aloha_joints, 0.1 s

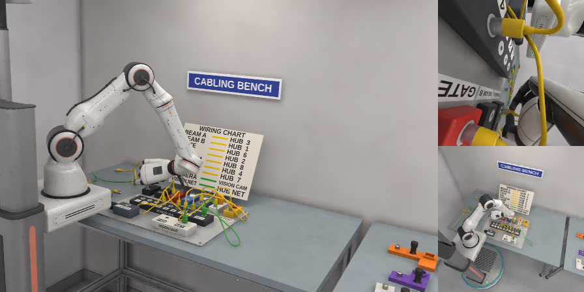R joints 35 41 112 -100 -102 -18, 492 -30 61, 56 67 -48, -76 64 0, 0, tips 25 51 155, 26 81 157, 9 65 88, -14 62 79, -31 60 71. Torso joints 573. Base. Camera -961 -1194 671, 85 47 -22, 50 -87 6
[0.616, 0.710, 1.955, -1.742, -1.775, -0.318, 0.00, 0.025, 0.051, 0.155, 0.026, 0.081, 0.157, 0.009, 0.065, 0.088, -0.014, 0.062, 0.079, -0.031, 0.060, 0.071, 0.573, 0.000, 0.000, 0.000]

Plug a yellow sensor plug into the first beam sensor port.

[0.614, 0.724, 1.950, -1.745, -1.765, -0.327, 0.00, 0.027, 0.066, 0.147, 0.029, 0.066, 0.148, 0.009, 0.064, 0.089, -0.014, 0.062, 0.079, -0.031, 0.060, 0.072, 0.572, 0.000, 0.000, 0.000]
